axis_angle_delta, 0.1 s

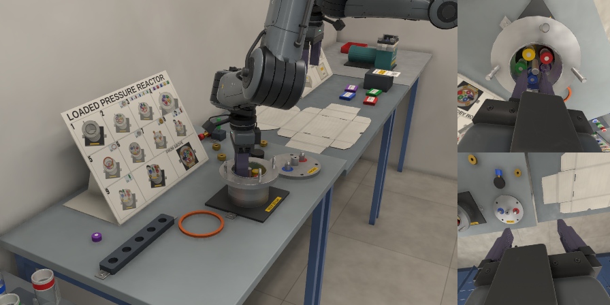R 200 -270 1100, 0 0 -100, 0 -100 0, 94. L 232 117 909, 0 1 -100, -57 82 1, 26. Base. Camera -273 1154 1510, 42 -80 -43, -88 -47 1

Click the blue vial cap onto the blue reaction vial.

right position: 0.0 0.0 0.0
left position: 0.0 0.0 0.5; gripper: 3.6
base: 0.0 0.0 0.0
